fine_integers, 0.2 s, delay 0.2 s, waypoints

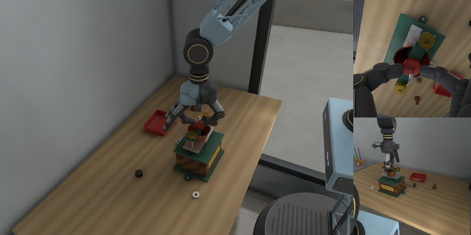R 574 128 189, 0 0 -100, 97 25 0, 27, tips 0 -27 158, 30 110 168, 0 23 160, -30 114 166. Camera 366 763 767, 32 -70 -63, -93 -37 -6
57410,12781,18862,19272,24790,37,2693,0,-2726,15830,3034,10981,16778,0,2297,16006,-3034,11377,16616

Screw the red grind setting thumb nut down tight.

57302,12512,18862,27203,15669,41,1221,0,-1773,15383,3034,10577,17068,0,750,15358,-3034,11364,16563
